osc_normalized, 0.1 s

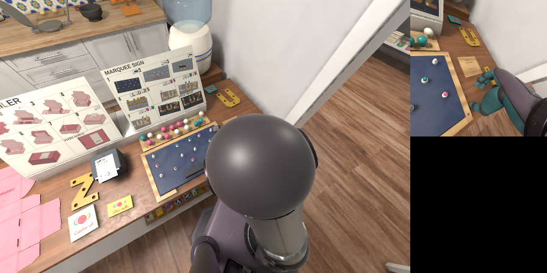R 392 205 85, 0 1 -100, 100 7 0, 38, tips 15 20 125, 24 73 126, 6 73 125, -10 40 66, -21 39 59. Base. Camera 1 185 718, 46 23 -86, 44 -90 0

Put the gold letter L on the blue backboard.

[0.144, -0.088, -0.001, 0.006, 0.004, -0.159, 0.20, 0.000, 0.000, 0.000, 0.000, 0.000, 0.000, 0.000, 0.000, 0.000, 0.000, 0.000, 0.000, 0.000, 0.000, 0.000, 0.000, 0.000, 0.000]
